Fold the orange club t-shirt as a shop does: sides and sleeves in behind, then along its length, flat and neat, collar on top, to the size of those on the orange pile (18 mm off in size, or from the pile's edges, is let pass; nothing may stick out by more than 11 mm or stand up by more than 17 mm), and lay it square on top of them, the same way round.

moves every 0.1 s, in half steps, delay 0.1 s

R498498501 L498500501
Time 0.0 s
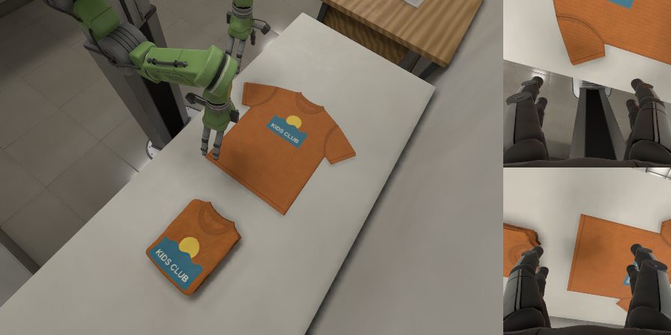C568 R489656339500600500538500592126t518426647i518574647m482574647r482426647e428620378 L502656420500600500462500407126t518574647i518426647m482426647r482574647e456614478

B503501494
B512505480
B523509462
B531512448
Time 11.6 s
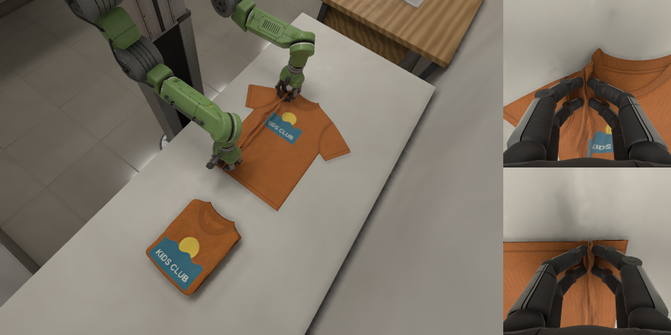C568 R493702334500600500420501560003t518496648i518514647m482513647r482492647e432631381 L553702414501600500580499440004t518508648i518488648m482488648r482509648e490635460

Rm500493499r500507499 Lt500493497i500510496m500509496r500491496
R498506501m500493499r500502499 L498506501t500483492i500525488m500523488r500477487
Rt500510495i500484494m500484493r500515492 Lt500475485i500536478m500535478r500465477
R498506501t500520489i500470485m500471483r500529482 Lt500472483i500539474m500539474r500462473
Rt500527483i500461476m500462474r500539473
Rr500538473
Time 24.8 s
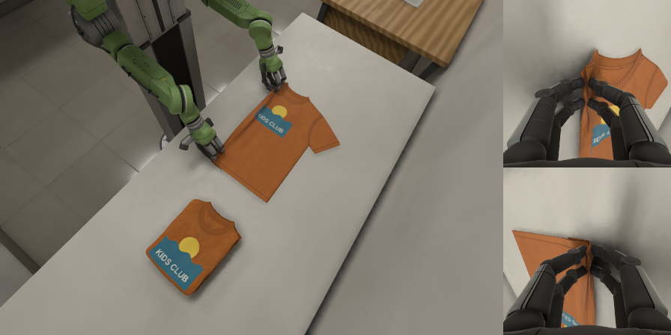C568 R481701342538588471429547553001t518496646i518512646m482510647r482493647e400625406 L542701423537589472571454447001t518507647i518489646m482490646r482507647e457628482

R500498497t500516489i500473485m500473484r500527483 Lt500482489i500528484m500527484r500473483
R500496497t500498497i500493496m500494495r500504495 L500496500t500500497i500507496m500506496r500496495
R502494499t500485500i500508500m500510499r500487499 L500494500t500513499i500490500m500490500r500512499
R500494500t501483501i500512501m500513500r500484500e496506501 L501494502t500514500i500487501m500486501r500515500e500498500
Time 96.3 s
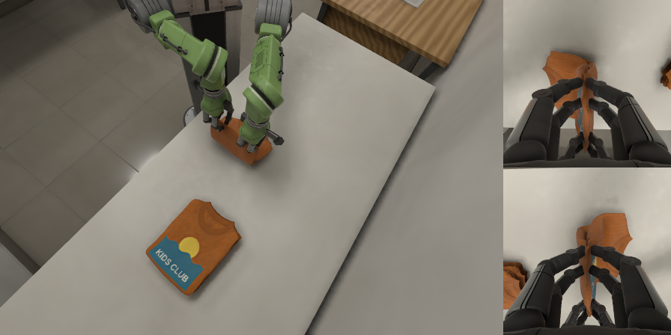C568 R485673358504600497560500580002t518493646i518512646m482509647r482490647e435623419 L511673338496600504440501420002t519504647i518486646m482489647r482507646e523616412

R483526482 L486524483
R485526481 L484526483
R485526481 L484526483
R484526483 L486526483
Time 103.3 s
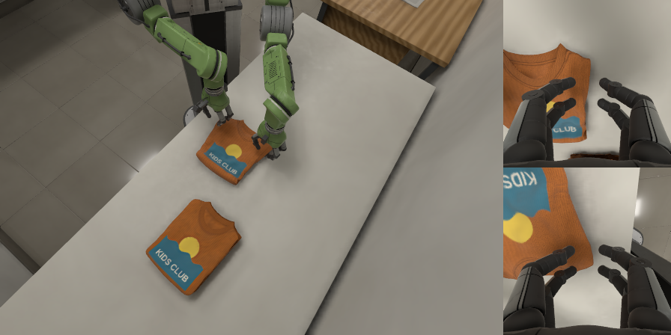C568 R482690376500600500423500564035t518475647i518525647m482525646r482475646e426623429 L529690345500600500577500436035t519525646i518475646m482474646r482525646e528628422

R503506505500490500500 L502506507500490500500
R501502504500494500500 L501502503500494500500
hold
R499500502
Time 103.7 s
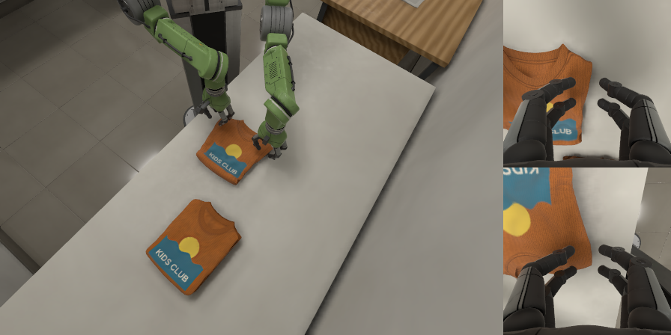C568 R482691377500600500420500560035t518475647i518525647m482525646r482475646e426623429 L529691345499600501580501440035t519525646i518475646m482474646r482525646e528628422

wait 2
R499502502498500499500 L501502504
R501506504497500497500 L503506505501500503500
R500512506495500494500 L505512506505500506500
R500516506494500492500 L506514506506500508500
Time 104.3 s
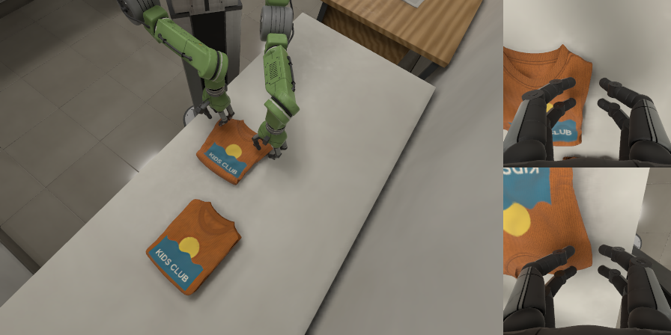C568 R483692377501600499420502560035t518475647i518525647m482525646r482475646e424624430 L530692346498600501580502440035t519525646i518475646m482474646r482525646e529628422

R500516506495500490500 L504516508507500511500
R500516508492500491500 L505514506507500511500
R500516506492500491500 L505514506508500509500
R500516506492500491500 L505514506506500508500
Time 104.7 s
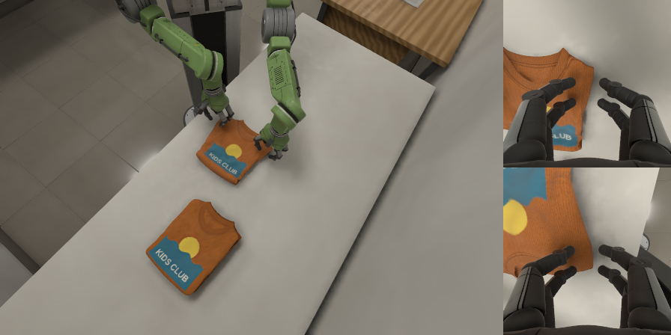C568 R483696378507600494420510560035t518475647i518525647m482525646r482475646e420625433 L530695347491599507580511441035t519525646i518475646m482474646r482525646e530628419

R499514504495500490500 L503516505505500510500
R498514506495500490500 L503514503505500510500
R499512504492500491500 L503512503508500509500
R499512504492500491500 L501510503508500509500
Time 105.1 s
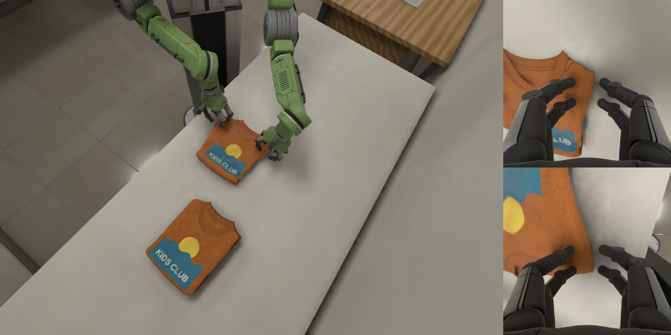C568 R483699379514598490421518559035t518475647i518525647m482525646r482475646e417625437 L531699347484598512579520441035t519525646i518475646m482474646r482525646e532627416

R499508502494500492500 L500508500504500508500
R499506502 L501506503503500505500
L501502503
hold
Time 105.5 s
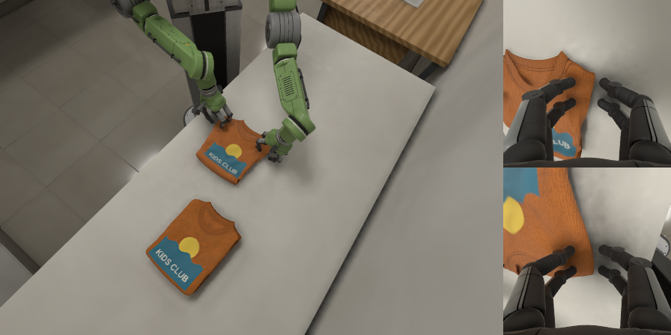C568 R483701379518597486422523558035t518475647i518525647m482525646r482475646e415625438 L531701348480597515578525442035t519525646i518475646m482474646r482525646e533626413

hold
L499500502
R499500502t500501500i500499500m500499500r500501500 Lr500499500
R502500501t500505500i500495500m500495500r500505500 L499498504t500496500i500504500m500504500r500495500
Rt500505500 L496498505
R504498499t500505500i500495500m500495500r500505500 L494498505t500496500i500504500m500504500r500495500
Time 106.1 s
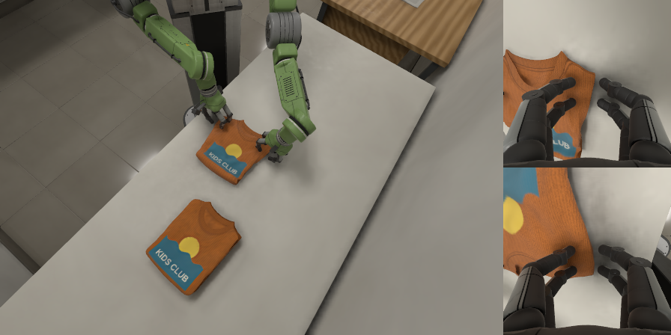C568 R483701379518597486422523558029t518478647i518523647m482522647r482477646e416625438 L531701348480597515578525442031t519523646i518477646m482476646r482523646e533626414

R505498497t500505500i500495500m500495500r500505500 L494496505t500496500i500504500m500504500r500495500
R505496497t500505500i500495500m500495500r500505500 L494496505t500496500i500504500m500504500r500495500
R505496497t500506500i500495500m500495500r500505500 L494498506t500496500i500504500m500504500r500495500
R507498498498500499500t500506500i500495500m500495500r500505500 L494498506t500496500i500504500m500504500r500495500
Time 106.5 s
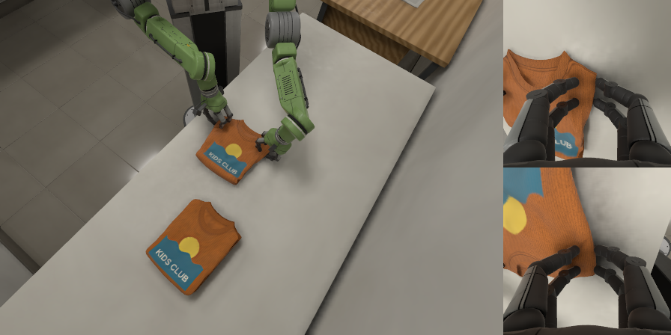C568 R484700378518597486422523558017t518484647i518517647m482517647r482483647e416625437 L530700348480597515578525442021t519518646i518481646m482481646r482517647e533627415

R508498496t500506500i500495500m500495500r500505500 L494498506t500496500i500504500m500504500r500495500
R505498497t500506500i500495500m500495500r500505500 L494496506t500496500i500504500m500504500r500495500
R505496497t500506500i500494500m500495500r500505500 L494496506t500496500i500504500m500504500r500495500
R505498497t500506500i500494500m500495500r500505500 L494498505t500496500i500504500m500504500r500495500
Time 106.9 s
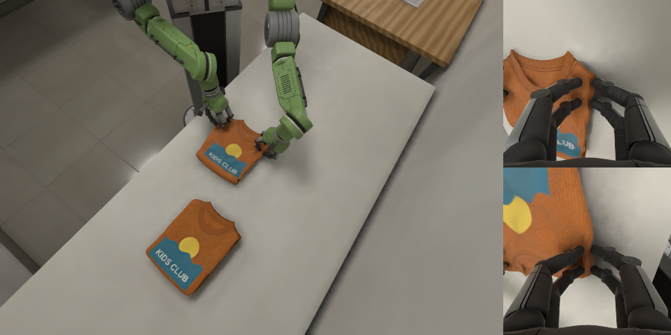C568 R486700377518597486422523558006t518490647i518512647m482511647r482489647e417626436 L529700349480597515578525442011t519513646i518486646m482485646r482512647e532627416

R505498497t500507499i500493499m500495500r500505500 L496498505t500496500i500504500m500505500r500495500
Rt500508499i500492499m500494500r500505500 L496498505t500496500i500504500m500505500r500494500
Rt500503498i500496498m500494499r500506499 Lt500495500i500505500m500505500r500494499
Rm500492499r500507499 Lt500495500i500505500m500506499r500493499
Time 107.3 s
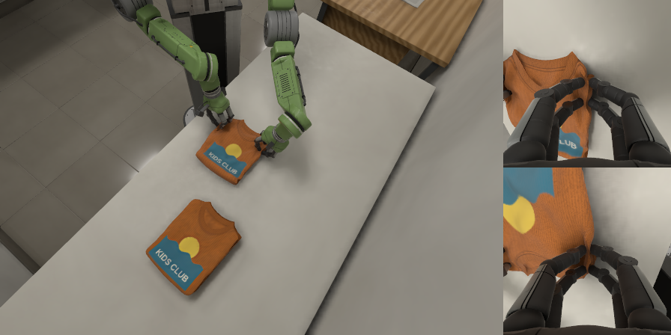C568 R486700376518597486422523558002t518493649i518512649m482508648r482491648e418626436 L528699350480597515578525442002t519508646i518490647m482488647r482508648e532627416

Rm500496499r500508499 Lt500495500i500505500m500508499r500492499
Rt500512495i500484493m500486493r500514493 Lt500494499i500507499r500495498
Rt500522489i500471485m500472483r500527483 Lt500493499i500505499m500503498r500496498
Rt500530482i500460474m500460471r500538472 Lt500489495i500516493m500516493r500483492
Ri500458473m500460471r500539472 Lt500479488i500530483m500530483r500468482
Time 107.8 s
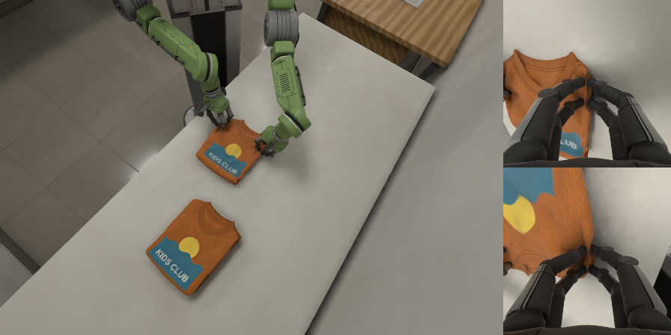C568 R486700376518597486422523558001t518494647i518511648m482508648r482492648e418626436 L528699350480597515578525442000t519506648i518490649m482489648r482507648e532627416

Lt500471480i500541471m500541472r500458470
Li500542471m500542472r500458470
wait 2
R500496500 L500496500
R498492499502500501500 L498492499501500498500
R497488497 L497488497
